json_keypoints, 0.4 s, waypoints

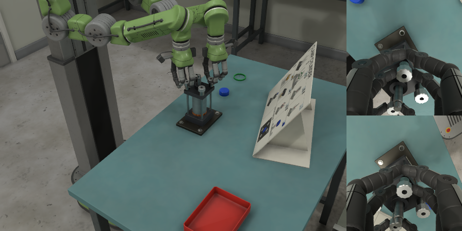R 527 -51 188, 0 0 -100, -85 53 1, 0, tips 18 -8 142, 18 3 140, -18 18 146, -18 -18 146. L 610 42 189, 1 0 -100, 84 -54 0, 0, tips 19 7 143, 18 -4 142, -18 -18 146, -18 18 146. Base. Camera 1219 -993 935, -49 62 -61, 81 59 -5
{"right": {"points": [527.3, -51.9, 307.7, 535.3, -56.7, 187.7, 518.4, -46.1, 187.8], "thumb": [18.4, -7.9, 142.1], "index": [18.4, 3.3, 140.2], "middle": [-18.4, 17.9, 145.6], "ring": [-18.4, -18.2, 145.6]}, "left": {"points": [608.7, 41.8, 308.5, 618.1, 36.8, 188.6, 601.2, 47.5, 188.5], "thumb": [18.5, 7.0, 143.1], "index": [18.4, -3.7, 141.7], "middle": [-18.4, -17.8, 146.2], "ring": [-18.4, 18.3, 146.3]}, "base": [0.0, 0.0, 0.000]}

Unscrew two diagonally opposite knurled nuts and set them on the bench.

{"right": {"points": [538.0, -54.7, 309.0, 554.7, -52.6, 189.0, 521.6, -55.9, 189.0], "thumb": [18.4, -19.0, 145.7], "index": [18.4, 17.4, 145.4], "middle": [-18.4, 16.7, 145.3], "ring": [-18.4, -17.4, 145.1]}, "left": {"points": [597.7, 44.7, 309.5, 612.4, 46.2, 189.5, 583.8, 43.3, 189.4], "thumb": [18.5, 17.0, 145.1], "index": [18.4, -15.8, 144.7], "middle": [-18.4, -15.5, 144.6], "ring": [-18.4, 15.6, 144.8]}, "base": [0.0, -0.1, 0.000]}
